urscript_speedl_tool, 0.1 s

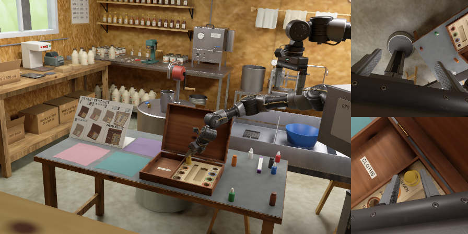R 135 833 1768, -41 82 41, 71 0 71, 42. L 435 271 1199, 0 100 0, -38 0 93, 110. Base. Camera 924, 2 32 95, 100 -6 0

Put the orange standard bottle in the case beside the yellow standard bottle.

speedl(in_tool([-0.046, 0.002, -0.108, 0.12, 0.01, -0.16]), a=5) # right
rq_move(150) # right
speedl(in_tool([0.000, 0.000, 0.000, 0.00, 0.00, 0.00]), a=5) # left
rq_move(0) # left
set_base([0.000, 0.000, 0.00])
